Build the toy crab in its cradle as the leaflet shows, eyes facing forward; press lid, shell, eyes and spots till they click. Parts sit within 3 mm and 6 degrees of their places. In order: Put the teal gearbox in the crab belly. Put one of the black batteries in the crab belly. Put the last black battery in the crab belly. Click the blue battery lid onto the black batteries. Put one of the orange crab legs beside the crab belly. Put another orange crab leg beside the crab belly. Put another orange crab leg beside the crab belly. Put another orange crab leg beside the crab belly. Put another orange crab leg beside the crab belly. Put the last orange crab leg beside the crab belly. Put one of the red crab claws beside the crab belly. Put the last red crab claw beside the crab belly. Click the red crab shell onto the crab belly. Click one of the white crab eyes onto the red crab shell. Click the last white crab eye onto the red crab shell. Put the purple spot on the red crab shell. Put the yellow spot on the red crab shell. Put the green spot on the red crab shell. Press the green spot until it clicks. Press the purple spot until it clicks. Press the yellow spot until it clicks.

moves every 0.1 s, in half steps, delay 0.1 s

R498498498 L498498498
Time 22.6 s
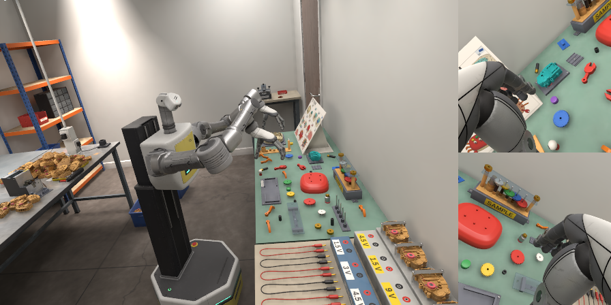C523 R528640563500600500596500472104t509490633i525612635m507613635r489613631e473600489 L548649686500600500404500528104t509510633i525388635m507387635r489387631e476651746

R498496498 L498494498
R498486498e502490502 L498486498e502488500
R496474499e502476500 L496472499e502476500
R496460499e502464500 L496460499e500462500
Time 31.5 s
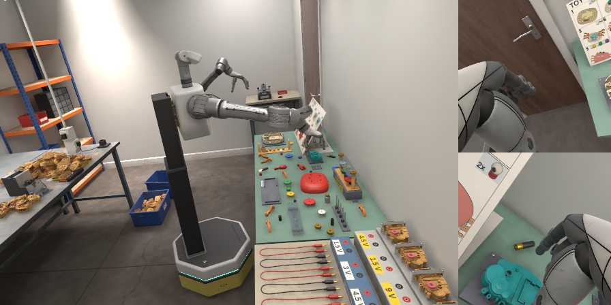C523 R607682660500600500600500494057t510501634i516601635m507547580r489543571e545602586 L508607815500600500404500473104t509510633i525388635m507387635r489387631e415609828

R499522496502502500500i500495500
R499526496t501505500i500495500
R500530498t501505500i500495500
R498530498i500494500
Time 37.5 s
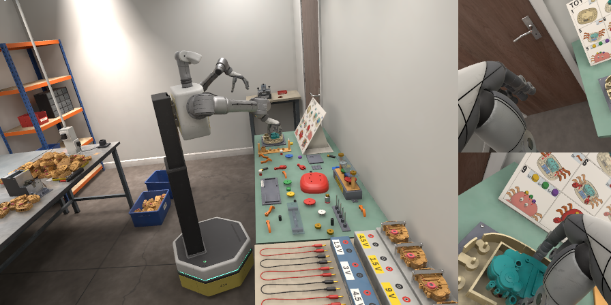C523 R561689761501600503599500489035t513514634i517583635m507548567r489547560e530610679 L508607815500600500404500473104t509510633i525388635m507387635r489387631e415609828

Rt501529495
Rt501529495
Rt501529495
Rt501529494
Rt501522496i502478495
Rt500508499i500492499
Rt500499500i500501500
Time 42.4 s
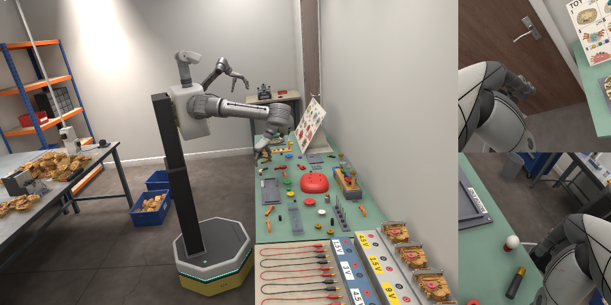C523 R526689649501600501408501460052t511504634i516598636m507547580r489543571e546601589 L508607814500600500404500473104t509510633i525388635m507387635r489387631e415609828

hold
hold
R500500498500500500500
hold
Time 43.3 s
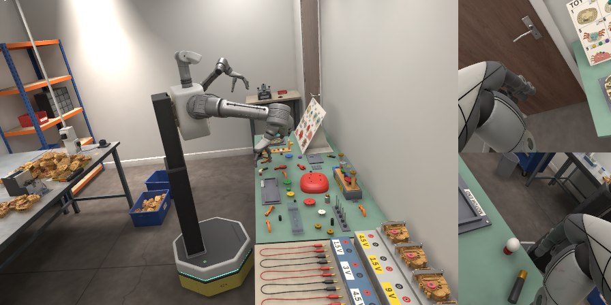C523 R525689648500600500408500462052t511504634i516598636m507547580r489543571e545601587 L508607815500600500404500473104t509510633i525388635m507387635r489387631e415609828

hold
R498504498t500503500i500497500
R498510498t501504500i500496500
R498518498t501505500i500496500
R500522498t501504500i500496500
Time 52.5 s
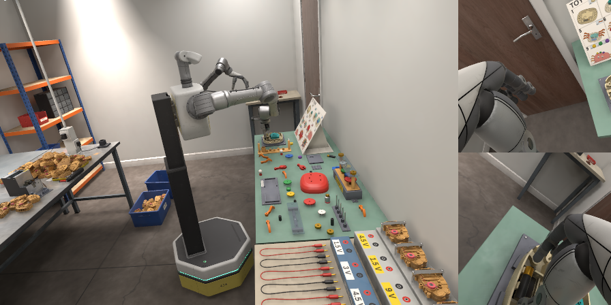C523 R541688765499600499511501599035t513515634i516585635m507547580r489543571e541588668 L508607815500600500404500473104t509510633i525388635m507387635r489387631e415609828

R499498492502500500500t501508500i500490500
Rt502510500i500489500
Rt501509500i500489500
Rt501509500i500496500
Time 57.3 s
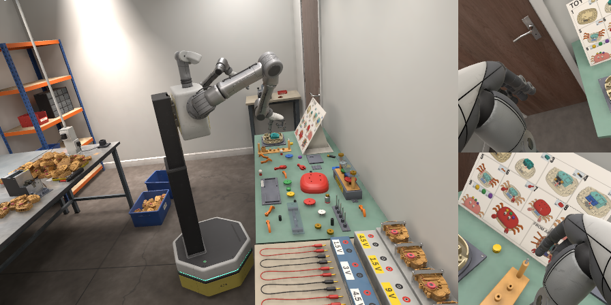C523 R561660703497597525600501509053t511503634i516598635m507547580r489543571e546547630 L508607815500600500404500473104t509510633i525388635m507387635r489387631e415609828

R632500400510556498500e514606360
R644504398512558496500e502598386
R654508397511558494500e497570428
R662528399511558492500e501558469
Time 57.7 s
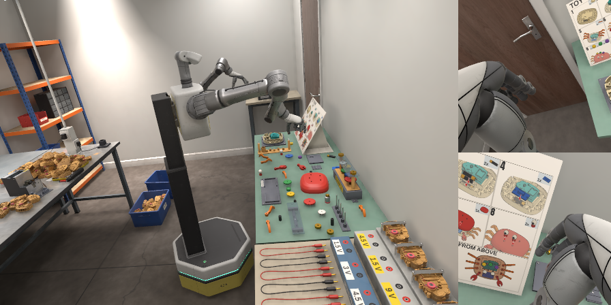C523 R594662680511594531593501464053t511503634i516598635m507547580r489543571e549569598 L508607814500600500404500473104t509510633i525388635m507387635r489387631e415609828

R665548405509556493500e509562503
R651576415507550493500e511584520 Le502496500
R625592432507540491500e508612525
R578594457505526491500
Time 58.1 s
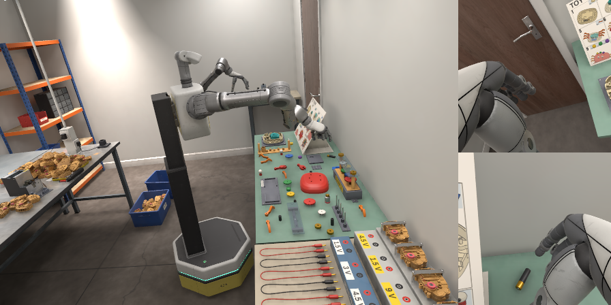C523 R622673664523593530577501437053t511504634i516598635m507547580r489543571e550579598 L508607815500600500404500473104t509510633i525388635m507387635r489387631e415609828

R537582480503512493500
R512552496501504496500
R500526502
R499508504
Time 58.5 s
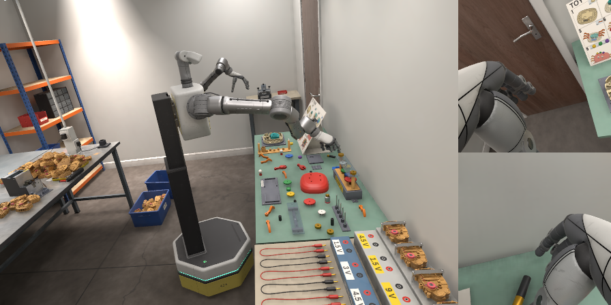C523 R630688659528592529571501430053t511504634i516598635m507547580r489543571e550596602 L508607815500600500404500473104t509510633i525388635m507387635r489387631e415609828

hold
hold
hold
hold
hold
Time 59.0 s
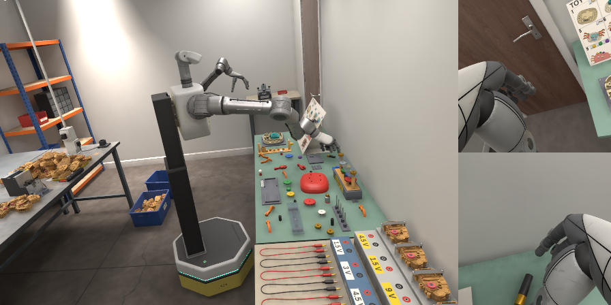C523 R630689660528591529572500430053t511504634i516598635m507547580r489543571e550597602 L508607815500600500404500473104t509510633i525388635m507387635r489387631e415609828

R498498500
R500498500
R500498500
hold
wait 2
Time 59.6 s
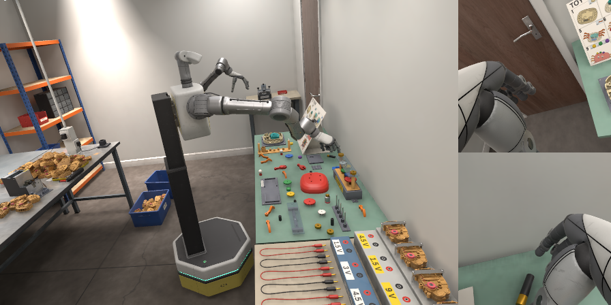C523 R630689660528591529572500430053t511504634i516598635m507547580r489543571e550597603 L508607815500600500404500473104t509510633i525388635m507387635r489387631e415609828

R498502498t500504500i500496500
R498510498t501505500i500495500
R498518498t501505500i500495500
R500522498t501505500i500495500
R500524498t501504500i500495500
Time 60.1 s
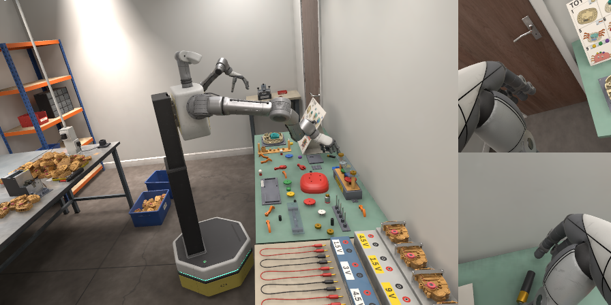C523 R630691661528591529572500430046t512508634i516593635m507547580r489543571e550599603 L508607815500600500404500473104t509510633i525388635m507387635r489387631e415609828

R498526498t501504500i500495500
R498520498t501504500i500495500e495530505
R497512496i500495500e496526503
Rt500503500i500495500e498518502
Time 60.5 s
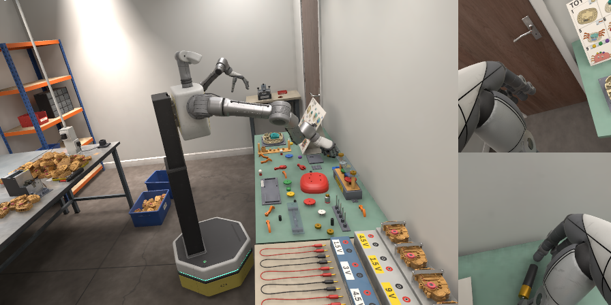C523 R630696661528592529572500430037t513513634i516587635m507547580r489543571e549604604 L508607815500600500404500473104t509510633i525388635m507387635r489387631e415609828

R500500498i500495500
Ri500495500
Rt500502500i500495500
Rt500503500i500495500
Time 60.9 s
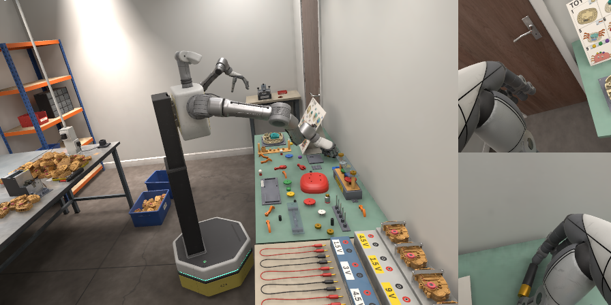C523 R630697661528591529572500430032t513516634i516580635m507547580r489543571e549605604 L508607815500600500404500473104t509510633i525388635m507387635r489387631e415609828

Rt500499500i500499500
Rt500505500i501495499m500500499r500500499
Rt500511499i501490498m500500496r500500497
Rt501515498i502486497
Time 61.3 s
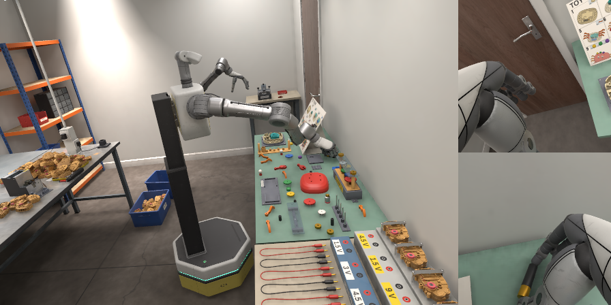C523 R630697661528591529572500430030t513516634i517578635m507547579r489543570e549605604 L508607815500600500404500473104t509510633i525388635m507387635r489387631e415609828

Rt501514498m500500497r500500497
Rt501515498i501485497m500500497r500500497
R499498496t501515498m500500497r500500497
Rt501515498m500500497r500500497
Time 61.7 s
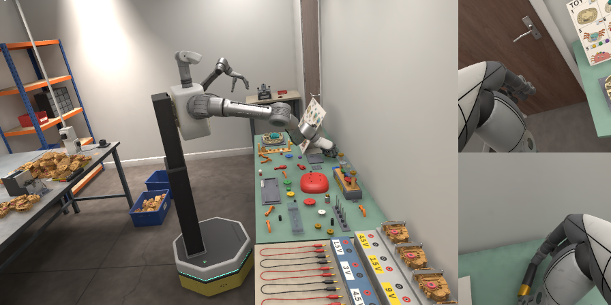C523 R630697661528591529572500430029t513517634i516578635m507547575r489543567e549605604 L508607815500600500404500473104t509510633i525388635m507387635r489387631e415609828

Rt501515498m500500497r500501497
Rt501515498m500500497r500501497
Rt501515498m500500497r500501497
R498494498t501515498m500500497
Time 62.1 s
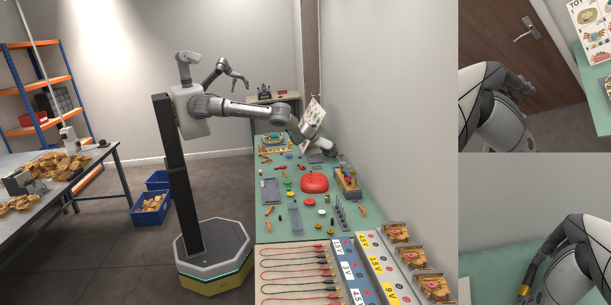C523 R630697660528591529572500430029t513517634i516578635m507547571r489544563e549605604 L508607815500600500404500473104t509510633i525388635m507387635r489387631e415609828

R498486498t501515498m500501497r500501498
R498464498t501515498
R496436499t501515498m500501499r500502499
R479410509500494500500t501515498e507438481
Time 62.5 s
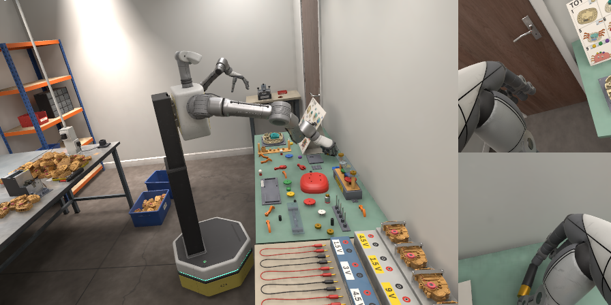C523 R630692660528591529572500430030t513517634i516578635m507548568r489546561e549603603 L508607815500600500404500473104t509510633i525388635m507387635r489387631e415609828

R451398524498484502500t500515498e504424471
R412392548497472505500t500515498e499414468
R371392571493458505500t500515498e495414470 Le504498501
R344404589491446506500t500515498e495420483
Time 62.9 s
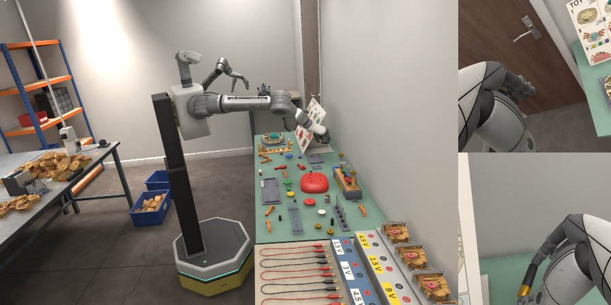C523 R614669670522592531583499444030t513517634i516578635m507549568r489547560e549584594 L508607815500600500404500473104t509510633i525388635m507387635r489387631e415609828

R335426597489442506500t500515498e499440504
R340452600489440506500t500515498e504460526
R346480601489440506500t500515498e510478541
R358492601491438506500t500515498e512486561
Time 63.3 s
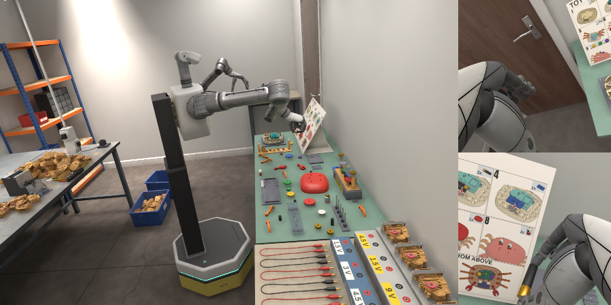C523 R585658687509595530597498477030t513517634i516578635m507549568r489547560e549576595 L508607815500600500404500473104t509510633i525388635m507387635r489387631e415609828

R368498602490438504500t500515498e513492571
R380500598488440502500t500515498e512492579
R394498598490440500500t500515498e509486586
R410500595490438500500t500515498
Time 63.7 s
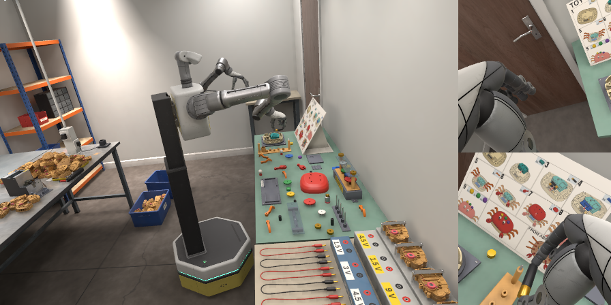C523 R559658708496597523598499519030t513517634i516578635m507549568r489547560e551573609 L508607815500600500404500473104t509510633i525388635m507387635r489387631e415609828

R426498595490440500500t500515498
R440498593491440497500t500515498e497484582
R454498592493440495500t500515498e493480582
R470498590493440493500t500515498
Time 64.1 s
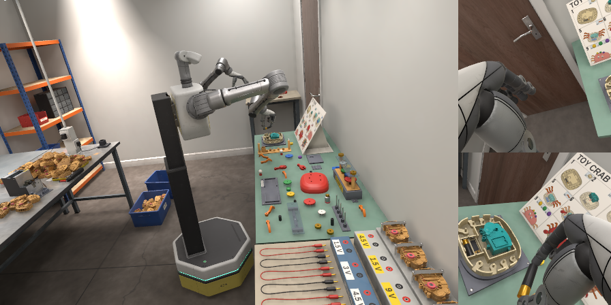C523 R544658727491599512582500557030t513517634i516578635m507549568r489547560e552569626 L508607815500600500404500473104t509510633i525388635m507387635r489387631e415608828

R482496590493440493500t500515498
R494500588495440493500t500515498
R504500588497440492500t499515498e473472587
R512514587498442490500t499515498
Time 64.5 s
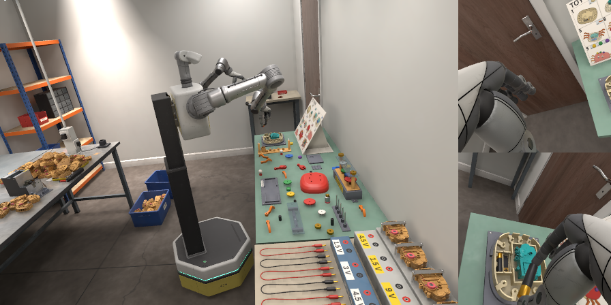C523 R541659747493600502546502589030t513517634i516578635m507549568r489547560e547563647 L508607815500600500404500473104t509510633i525388635m507387635r489387631e415608828

R517536584498442490500t499515498
R519564572498450490500t499515498
R519586556501460492500t499515498
R512594535501474496500t499515498
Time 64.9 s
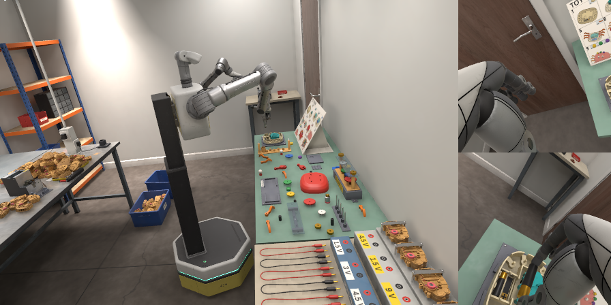C523 R545668761498600498516502599030t513517634i516578635m507549568r489547560e542563663 L508607815500600500404500473104t509510633i525388635m507387635r489387631e415608828

R506590515t499516498
R502568502502498498500t499516498
R500542498t499515497
R500518498t499515497
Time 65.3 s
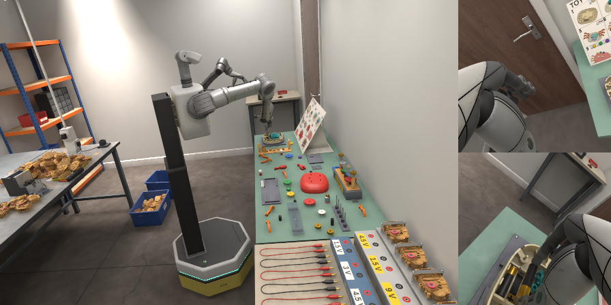C523 R546684764500600498507502600030t513517634i516578635m507549568r489547560e540578670 L508607815500600500404500473104t509510633i525388635m507387635r489387631e415608828

R498506498502500500500t499515497
Rt499515498
Rt499515498
R497498496t499515498
